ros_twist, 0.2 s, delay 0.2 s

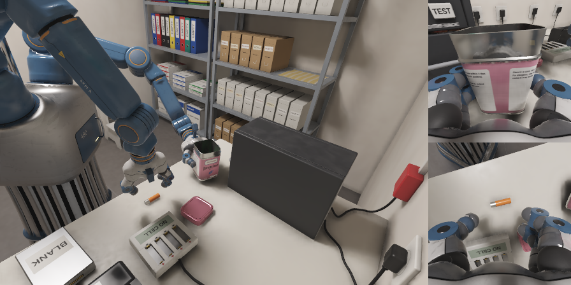R 457 -301 990, -2 21 -98, 89 44 7, 61, tips 0 -42 116, 15 41 117, -15 41 117. L 621 -153 965, 39 -91 -13, -92 -40 0, 67, tips 0 47 116, 15 -42 118, -16 -42 117. Camera 579 -774 1426, 10 84 -53, 100 -8 6

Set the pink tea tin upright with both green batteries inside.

right_twist: {linear: {x: 0.008, y: 0.003, z: 0.000}, angular: {x: -0.06, y: 0.03, z: 0.04}}
right_gripper: {position: 0.060}
right_thumb: {thumb_x: 0.000, thumb_y: 0.000, thumb_z: 0.000}
right_index: {index_x: 0.000, index_y: 0.000, index_z: 0.000}
right_middle: {middle_x: 0.000, middle_y: 0.000, middle_z: 0.000}
left_twist: {linear: {x: 0.001, y: 0.001, z: -0.024}, angular: {x: 0.00, y: 0.00, z: 0.00}}
left_gripper: {position: 0.052}
left_thumb: {thumb_x: 0.000, thumb_y: 0.000, thumb_z: 0.000}
left_index: {index_x: 0.000, index_y: 0.000, index_z: 0.000}
left_middle: {middle_x: 0.000, middle_y: 0.000, middle_z: 0.000}
